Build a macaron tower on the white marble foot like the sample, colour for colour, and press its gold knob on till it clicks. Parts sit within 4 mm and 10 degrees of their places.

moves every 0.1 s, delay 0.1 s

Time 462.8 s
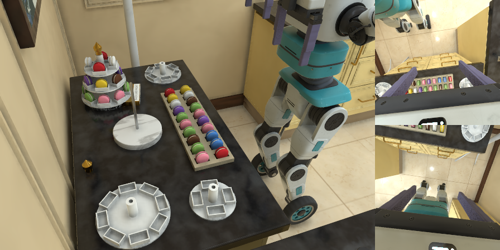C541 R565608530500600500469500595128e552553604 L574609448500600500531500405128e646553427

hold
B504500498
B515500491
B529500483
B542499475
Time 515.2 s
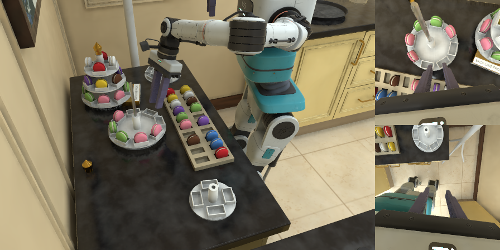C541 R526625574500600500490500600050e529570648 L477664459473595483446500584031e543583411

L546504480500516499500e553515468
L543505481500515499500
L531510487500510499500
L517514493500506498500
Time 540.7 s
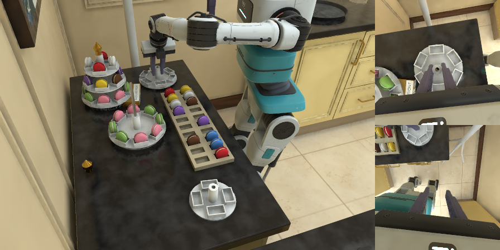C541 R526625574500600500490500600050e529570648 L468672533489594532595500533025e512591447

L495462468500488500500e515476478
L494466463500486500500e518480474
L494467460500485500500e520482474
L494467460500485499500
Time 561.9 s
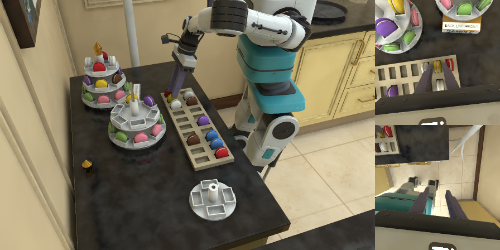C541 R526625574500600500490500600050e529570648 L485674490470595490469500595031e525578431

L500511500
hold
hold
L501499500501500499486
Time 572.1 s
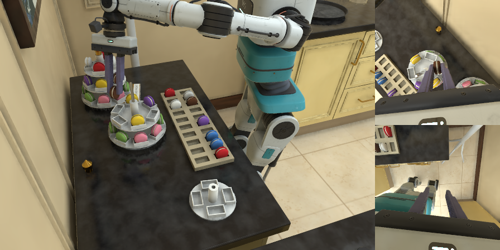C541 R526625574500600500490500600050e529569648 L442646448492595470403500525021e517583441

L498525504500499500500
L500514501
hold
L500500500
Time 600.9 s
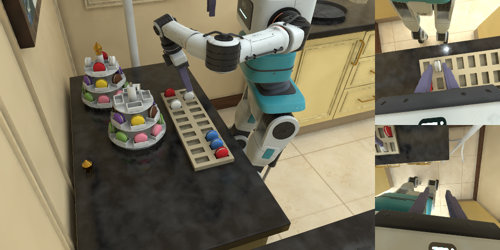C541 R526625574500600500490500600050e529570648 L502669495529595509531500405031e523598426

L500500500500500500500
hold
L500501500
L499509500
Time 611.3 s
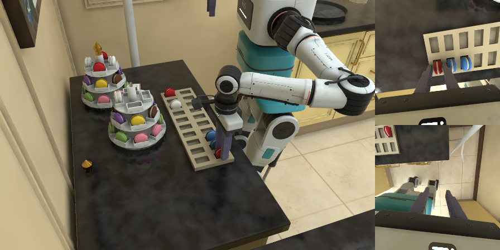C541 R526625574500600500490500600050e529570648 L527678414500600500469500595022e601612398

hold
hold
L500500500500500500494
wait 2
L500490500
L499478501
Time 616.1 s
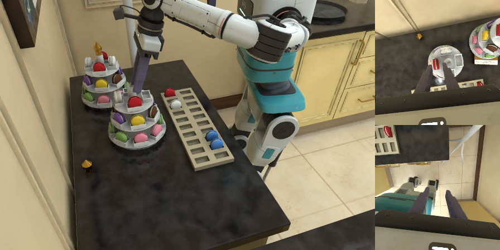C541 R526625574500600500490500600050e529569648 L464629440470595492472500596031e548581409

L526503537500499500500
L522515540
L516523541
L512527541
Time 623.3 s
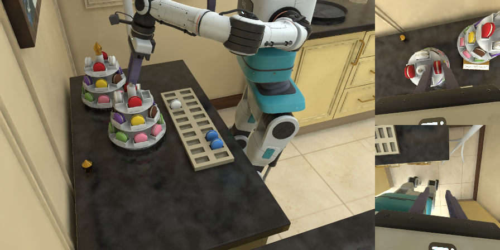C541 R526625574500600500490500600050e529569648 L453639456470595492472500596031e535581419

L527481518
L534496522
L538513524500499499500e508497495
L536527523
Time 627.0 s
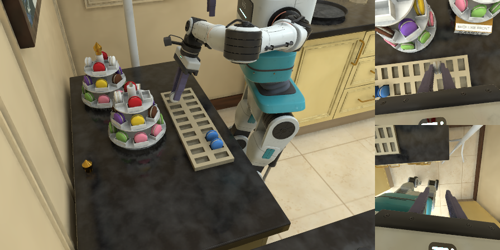C541 R526625574500600500490500600050e529569648 L488664478471595489463500593021e535585417

L493470490500482500500
L492475489500481500500
L493478489499481500500
L493479489499481500500
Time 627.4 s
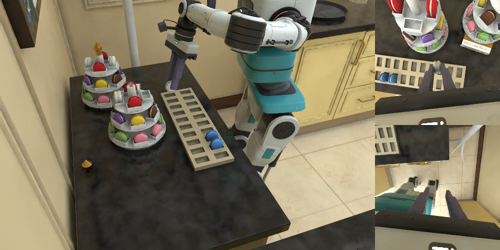C541 R526625574500600500490500600050e529570648 L485652473475595481439500579021e535580419

L492479489500481500500
L492479489500481500500
L493479489500481500500e499487508
L493479490499482501500
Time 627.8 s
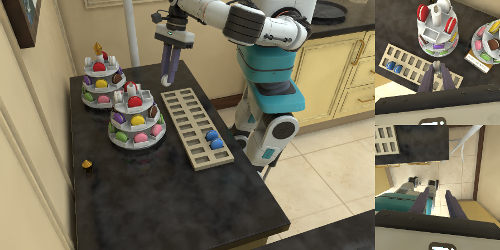C541 R526625574500600500490500600050e529569648 L482643469482595475419500558021e534575422

L493481489499482501500
L492483489500481500500
L491484488500481500500
L491485487500481500500
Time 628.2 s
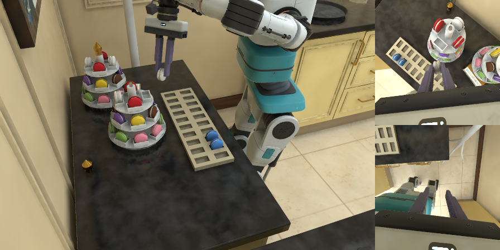C541 R526625574500600500490500600050e529569648 L478635464490595471405500533021e533572425

L490486486500481500500
L490488486500482500500
L489491486499482500500e497491511
L488494484499481501500e498489512
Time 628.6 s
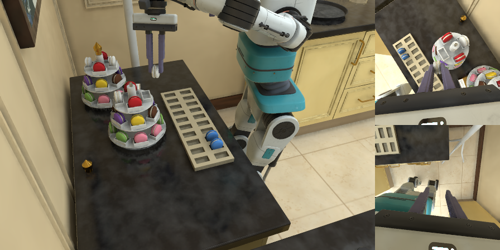C541 R526625574500600500490500600050e529569648 L474630457499595469400501504021e531569429

L486497484499481501500e496495510
L486505483500482501500
L487515483500484500500
L491521489500489500500
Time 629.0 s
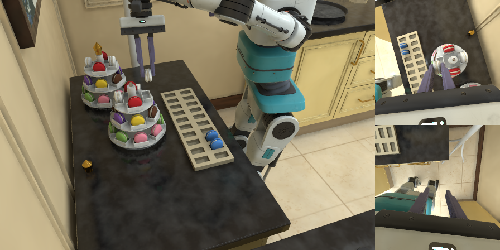C541 R526625574500600500490500600050e529569648 L468632450507595470403500477021e528570433

L495522495499495501500
L499514498499498501500
hold
hold
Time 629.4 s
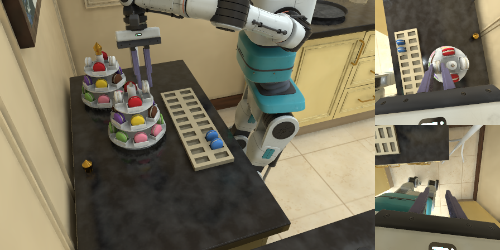C541 R526625574500600500490500600050e529570648 L467638449508595470404499472021e527573432

L500500501
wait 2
L500506500501501500500
L500511499501501499500
L500513499
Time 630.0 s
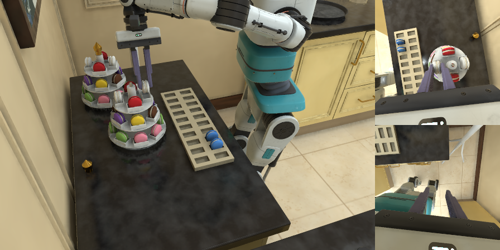C541 R526625574500600500490500600050e529570648 L467639449508595470404500472021e527573432

L500512500500500500510
L500507500
hold
hold
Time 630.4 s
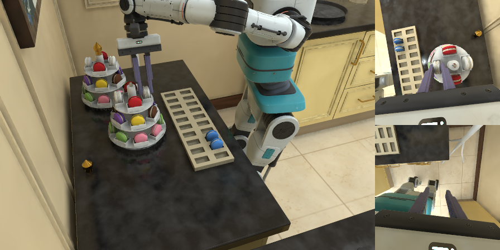C541 R526625574500600500490500600050e529570648 L467644449509595471404500473021e526575431

hold
hold
hold
hold
L500488500
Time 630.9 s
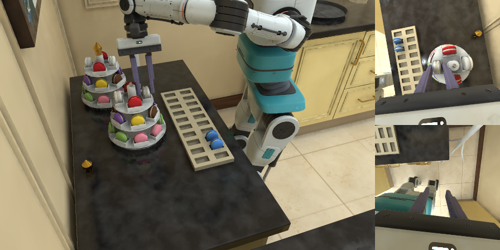C541 R526625574500600500490500600050e529570648 L467644449509595471404500473031e526575431

L499476498500501500500
L497465491499504500500
L494462482498507499519
L488474471497512499500
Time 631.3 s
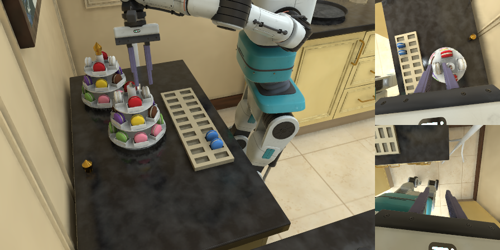C541 R526625574500600500490500600050e529570648 L465630445507595469402500478031e528571432

L483492462496516500500
L479506460495518500500
L476514464495518500500
L472519469495519501500
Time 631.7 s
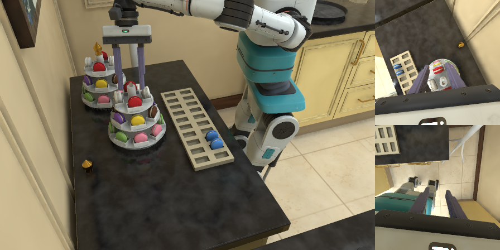C541 R526625574500600500490500600050e529570648 L457631428499593463400501504050e528573430

L470523472495519501500
L469526474495519501500
L467528476495519502500e495513499
L467528476495518503500
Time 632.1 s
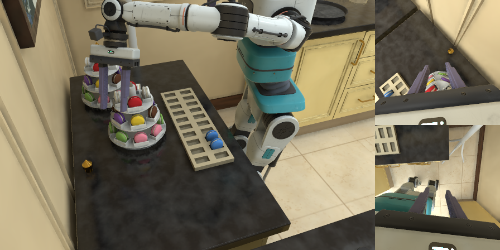C541 R526625574500600500490500600050e529570648 L443642417487590458405501532050e526580429

L467527477495518503500
L467528477496519503500
L467530478497519503500
L471534481497516503500
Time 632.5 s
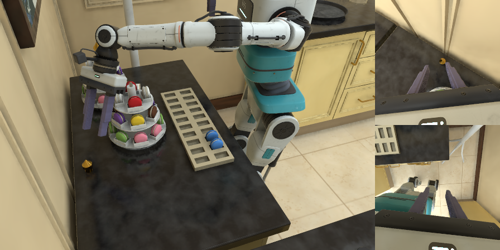C541 R526625574500600500490500600050e529570648 L430654406473587459417501556050e523588429

L477536486497513503500
L485533492498508503500
L493527497500504502500
L497515500
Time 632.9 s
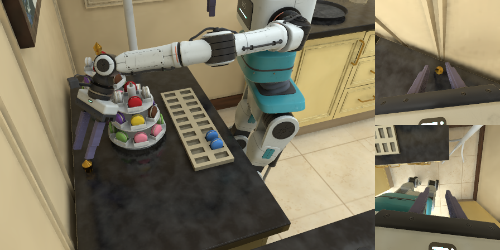C541 R526625574500600500490500600050e529570648 L423666401465585460425501566050e521596429

L499505501
hold
hold
L500507500
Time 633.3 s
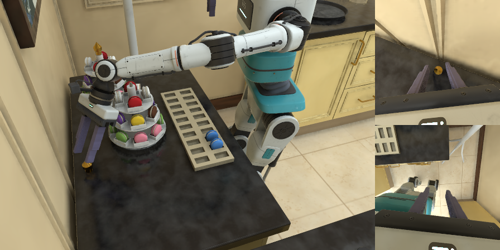C541 R526625574500600500490500600050e529570648 L423669402465585461426500567050e520598429

L500514500
L500520500
L500522500
L501520500
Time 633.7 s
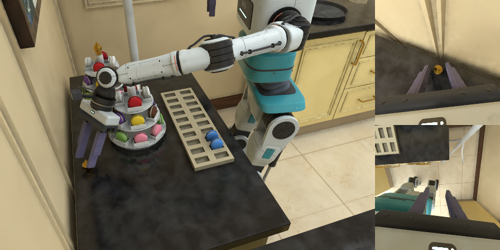C541 R526625574500600500490500600050e529570648 L423677402465585461426500567050e520602430

L501514500
L500507500
hold
L500500500
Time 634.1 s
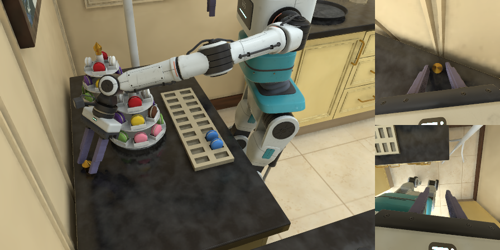C541 R526625574500600500490500600050e529569648 L423681402465585461426500567050e519604430

L500500500500500501460
L500500500500500501460
L500500500500500500460
hold
L500500500500500500460
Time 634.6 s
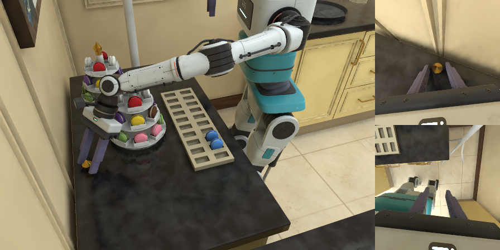C541 R526625574500600500490500600050e529570648 L423681402464585461426499567035e520604430

L500500500500500500471
hold
hold
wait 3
L501488501
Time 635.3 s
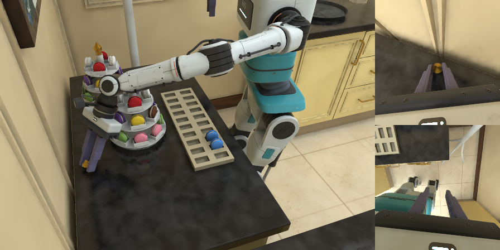C541 R526625574500600500490500600050e529570648 L423681402464585461426500567028e520604430

L501475501
L502464502
L504458506
L507455508
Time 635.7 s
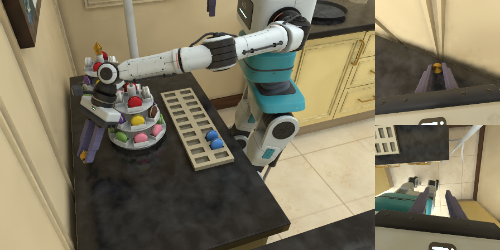C541 R526625574500600500490500600050e529570648 L424666403464584461426499567028e522596427

L509456511e508472496
L512457515e510472496
L515458519
L517460523
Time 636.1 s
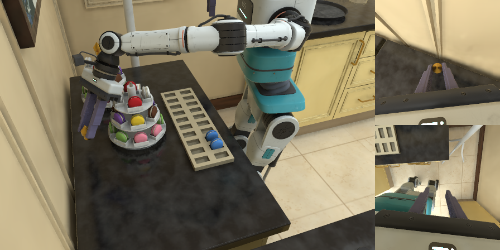C541 R526625574500600500490500600050e529570648 L429647410464584460426499567028e527584425

L520462526
L523466530
L525469534
L527474536
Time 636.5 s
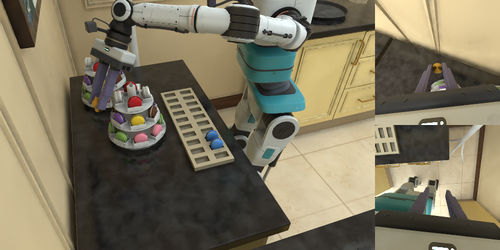C541 R526625574500600500490500600050e529570648 L438631422463584460426499567028e534575423

L529479538
L530485540
L529491540e505486505
L523500531e502490505
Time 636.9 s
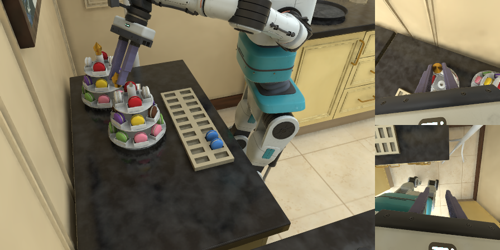C541 R526625574500600500490500600050e529570648 L451624439463584460426499567028e538569423

L515506521
L507507510
hold
hold
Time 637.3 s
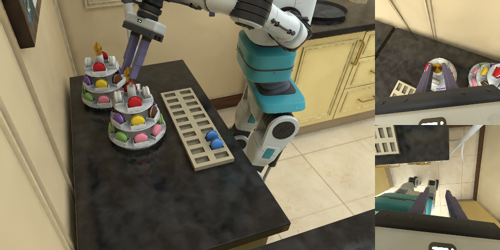C541 R526625574500600500490500600050e529569648 L455626445464585461426500567028e538568424

L500500500
hold
L501503500
L501506500
L500508500
L500507501
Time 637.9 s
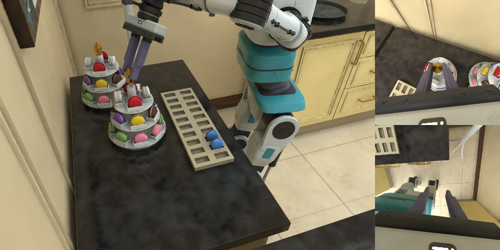C541 R526625574500600500490500600050e529569648 L455628445464585461426500567028e538568423

L500507501
L500506500
L500504500
hold
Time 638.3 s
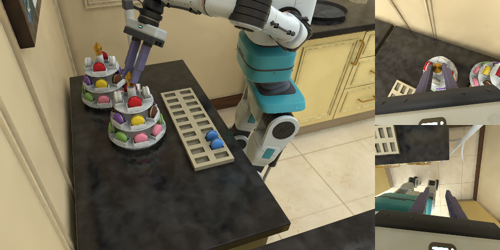C541 R526625574500600500490500600050e529569648 L455630445464585461426500567028e537569423

hold
L500503500
L500506500
L500507500
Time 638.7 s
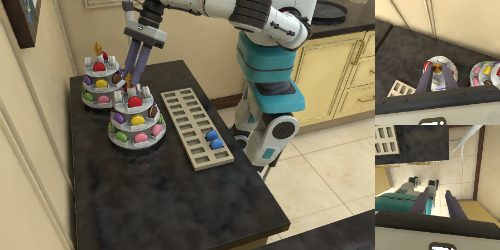C541 R526625574500600500490500600050e529569648 L455631445464584460426499567028e537570423

L500510500500500499500
L500513500
L500516500
hold
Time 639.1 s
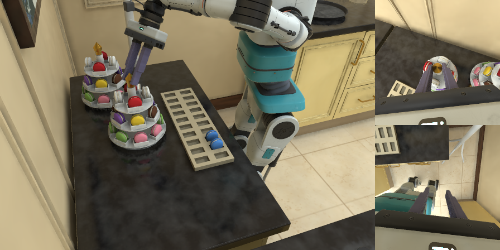C541 R526625574500600500490500600050e529569648 L456631445463584460425499567028e537570423

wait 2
L500511500
L500506500
L500502500
L500498501
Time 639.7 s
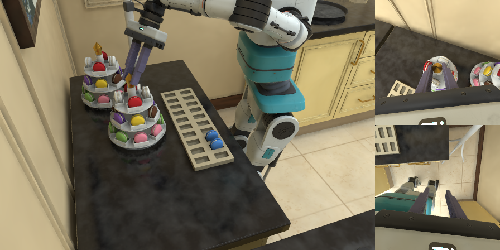C541 R526625574500600500490500600050e529570648 L455631445464584460425500567028e537570423

L500497501
hold
hold
L500497501500500500527
hold
